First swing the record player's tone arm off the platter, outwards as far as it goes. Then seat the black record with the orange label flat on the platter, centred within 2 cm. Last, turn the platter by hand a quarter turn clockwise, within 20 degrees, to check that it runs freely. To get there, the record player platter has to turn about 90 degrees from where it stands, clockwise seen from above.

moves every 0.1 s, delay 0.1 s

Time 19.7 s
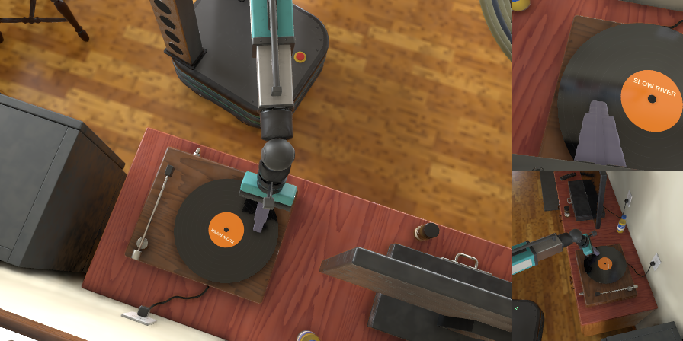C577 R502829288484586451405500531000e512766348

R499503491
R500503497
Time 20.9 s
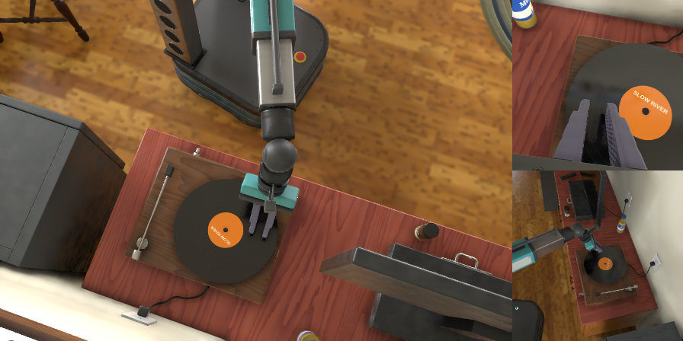C577 R502816287484586451405500531034e512757345

R504469512500500500540
R503481507500500501527
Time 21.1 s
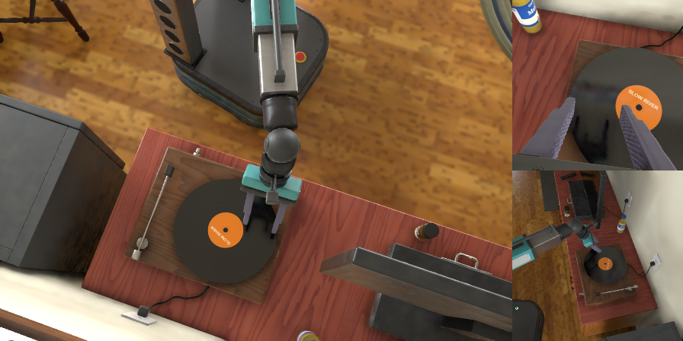C577 R503808290485586451405500531073e513749348

R501492503
hold
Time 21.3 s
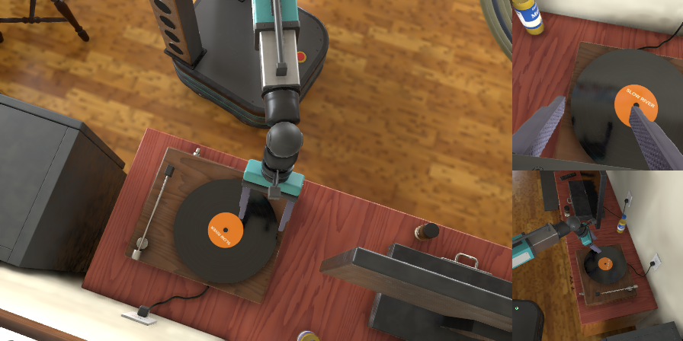C577 R504805291484586451405500531090e513746350

hold
hold
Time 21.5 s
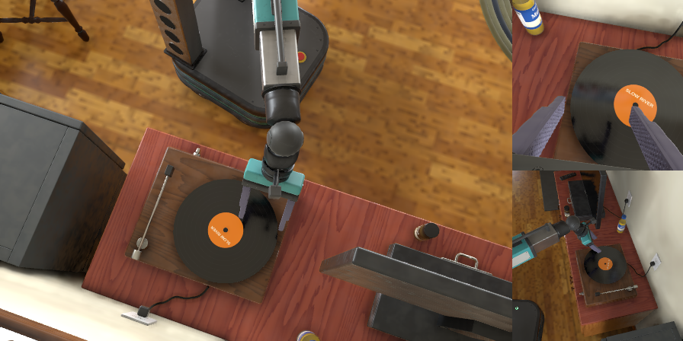C577 R504805291484586451405500531090e514745350

hold
hold
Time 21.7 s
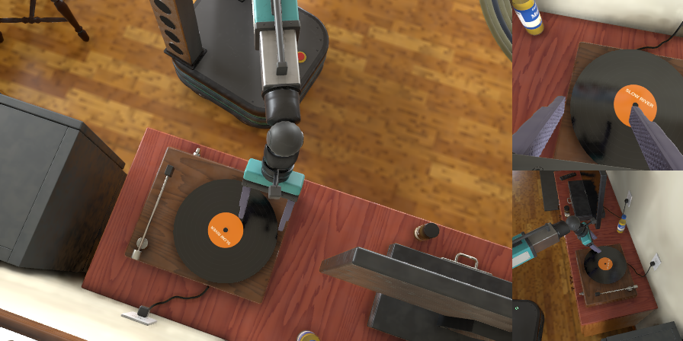C577 R504805291484586451405500531090e514745350

hold
hold
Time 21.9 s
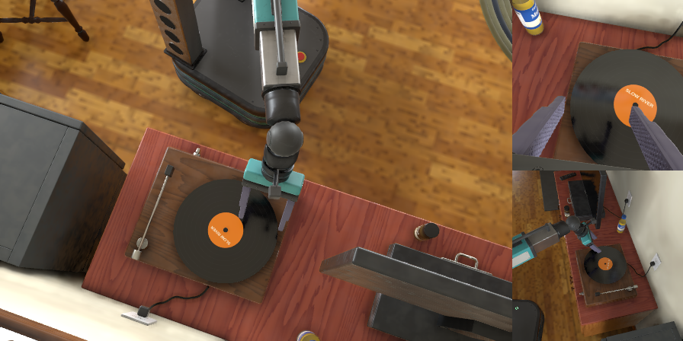C577 R504805291484586451405500531090e514745350

hold
hold
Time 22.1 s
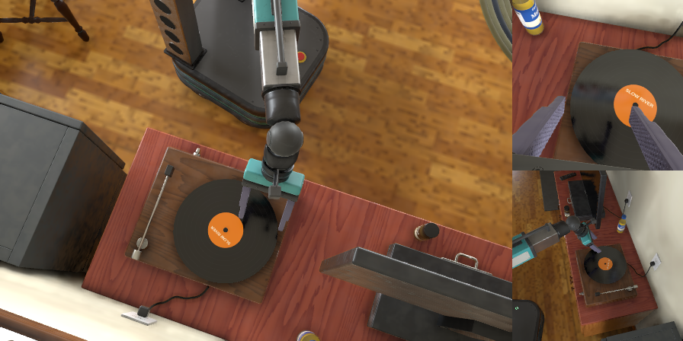C577 R504805291484586451405500531090e514745350

hold
hold
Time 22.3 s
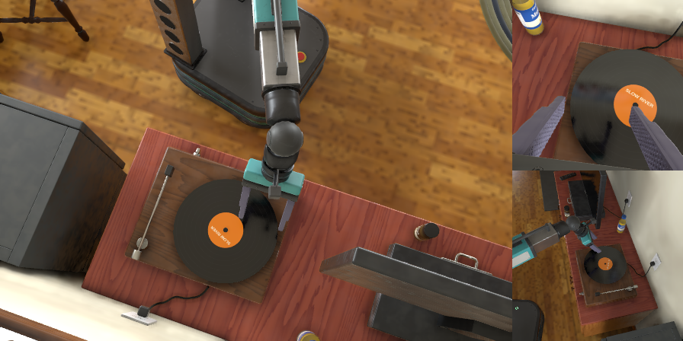C577 R504805291484586451405500531090e514745350

hold
hold
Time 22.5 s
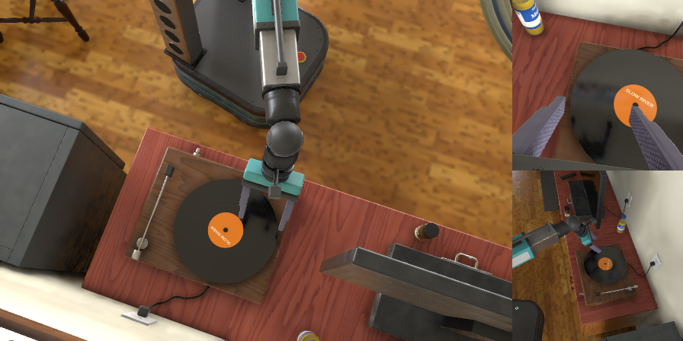C577 R504805291484586451405500531090e514745350

hold
hold
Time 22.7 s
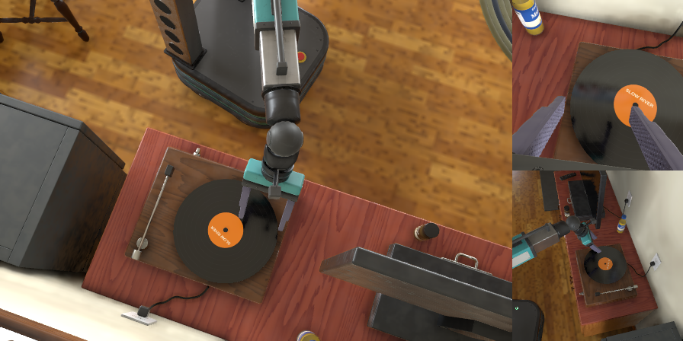C577 R504805291484586451405500531090e514745350

done
